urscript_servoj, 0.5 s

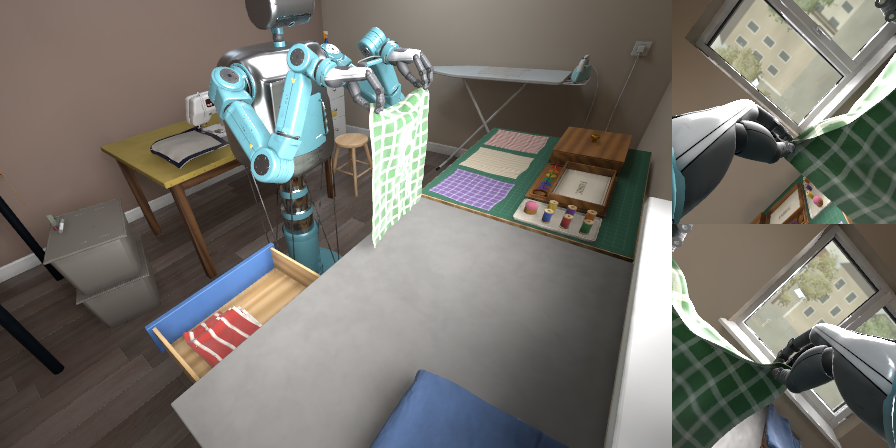R joints 55 16 -24 131 10 -103 25, 521 -147 1227, 56 1 -83, 82 14 55, 0, tips 18 44 122, 24 59 124, 4 58 125. L joints 59 14 -33 128 6 -105 31, 521 109 1226, 55 0 -83, -83 14 -55, 0, tips 17 -47 123, 22 -60 126, 5 -56 123. Torso joints 358. Base. Camera 960 -824 1461, -54 61 -58, 78 62 -7
servoj([0.9588, 0.2805, -0.4227, 2.2893, 0.1735, -1.7944, 0.4280]) # right
rq_move(255) # right
set_thumb([0.018, 0.044, 0.122]) # right
set_index([0.024, 0.059, 0.124]) # right
set_middle([0.004, 0.058, 0.125]) # right
servoj([1.0349, 0.2424, -0.5715, 2.2412, 0.1128, -1.8263, 0.5349]) # left
rq_move(255) # left
set_thumb([0.017, -0.047, 0.123]) # left
set_index([0.022, -0.060, 0.126]) # left
set_middle([0.005, -0.056, 0.123]) # left
set_torso([0.358])
set_base([0.000, 0.000, 0.0000])

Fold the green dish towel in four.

servoj([0.9538, 0.2738, -0.4329, 2.3871, 0.1652, -1.8911, 0.4480]) # right
set_thumb([0.021, 0.076, 0.103]) # right
set_index([0.020, 0.037, 0.114]) # right
set_middle([0.005, 0.044, 0.118]) # right
servoj([1.0341, 0.2540, -0.5832, 2.3396, 0.1207, -1.9172, 0.5616]) # left
set_thumb([0.021, -0.082, 0.100]) # left
set_index([0.019, -0.030, 0.111]) # left
set_middle([0.005, -0.047, 0.119]) # left
set_base([0.026, -0.002, -0.0001])
